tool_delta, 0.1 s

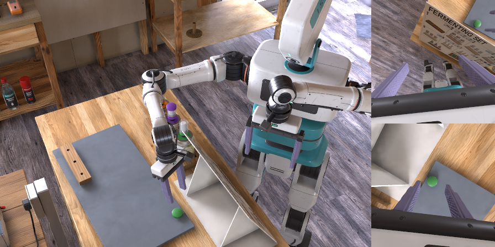R -43 1234 945, 14 98 -11, -60 0 -80, 62. L 247 1000 901, 0 100 0, -91 0 41, 128. Base. Camera 1374, -1 69 72, 100 1 0

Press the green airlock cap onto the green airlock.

R500500501500500499492 L500500500
